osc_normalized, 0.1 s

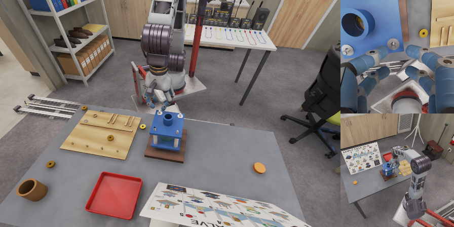R 641 -229 992, 0 0 -100, -66 -75 0, 25, tips 18 -21 147, 18 21 147, -18 20 146, -18 -20 146. Base. Camera 1062 -397 1422, -60 31 -73, 43 90 4

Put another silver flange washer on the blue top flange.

[-0.046, -0.080, 0.018, 0.000, -0.001, 0.191, 0.60, 0.000, 0.000, 0.000, 0.000, 0.000, 0.000, 0.000, 0.000, 0.000, 0.000, 0.000, 0.000, 0.000, 0.000, 0.000]
